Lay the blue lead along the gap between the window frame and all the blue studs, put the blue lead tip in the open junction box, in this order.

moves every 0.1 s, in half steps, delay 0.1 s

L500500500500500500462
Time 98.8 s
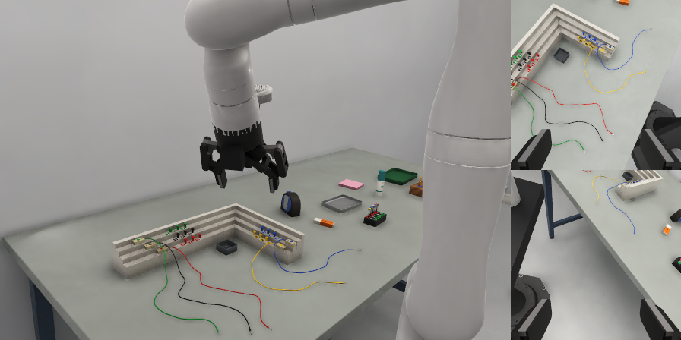C517 R654578455433574509482473594085e736470393 L502560421516588544597494478085e564470370

L506510505500492497500
L515524513498480493500
L522532520496472489500
L524536521496468489500
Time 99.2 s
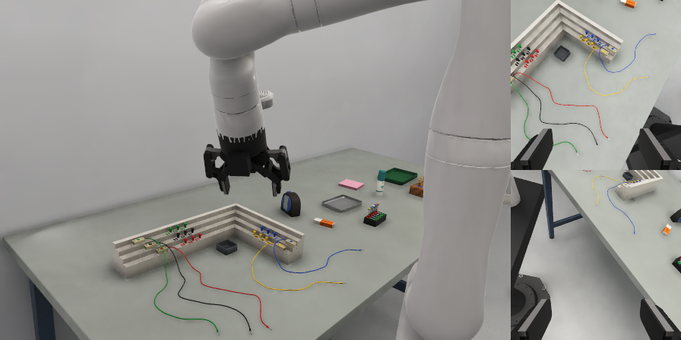C517 R654577455433574509482473594085e736470393 L504564423515588545599490488078e565470369

L525538523496466489500
L525536523496466489500
L524536521498468487500
L524536521498468487500
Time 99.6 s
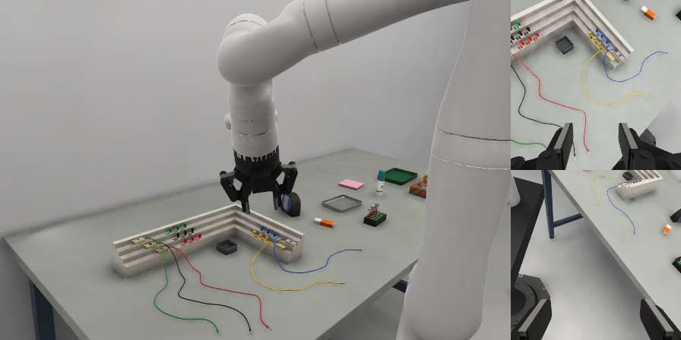C517 R654577455433574509482473594085e736470393 L509572428512588546597480513047e568470368

L523538523496466489500
L525536523496466489500
L525536523496466489500
L525536523496466489500
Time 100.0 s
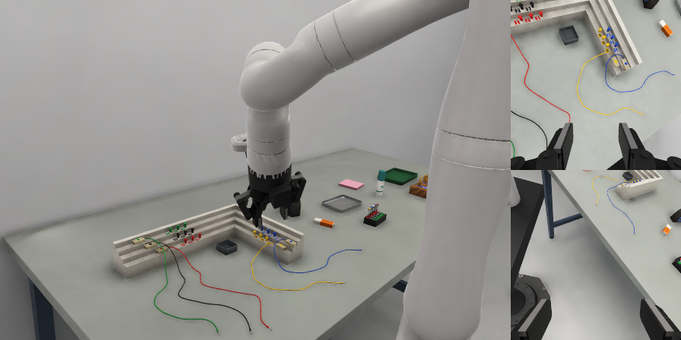C517 R654577455433574509482473594085e736470393 L515581433509588547588471538047e569470368

L524536524496468489500
L524534524496468489500
L525534523496466489500
L527536524496466489500
